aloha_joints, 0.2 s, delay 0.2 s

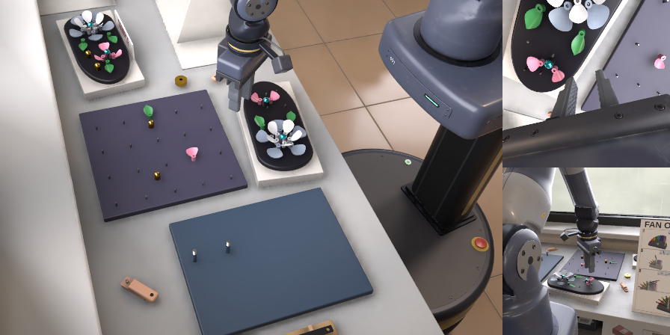R joints 12 47 98 0 34 45, 473 -87 72, 2 -1 -100, 84 54 1, 29. Torso joints 540. Base. Camera 863 580 815, -35 -53 -77, -88 47 7
[0.208, 0.817, 1.702, -0.002, 0.600, 0.791, 0.27, 0.540, 0.000, 0.000, 0.000]

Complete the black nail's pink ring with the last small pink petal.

[0.109, 0.964, 1.368, 0.001, 0.800, 1.466, 0.27, 0.540, 0.000, 0.000, 0.000]
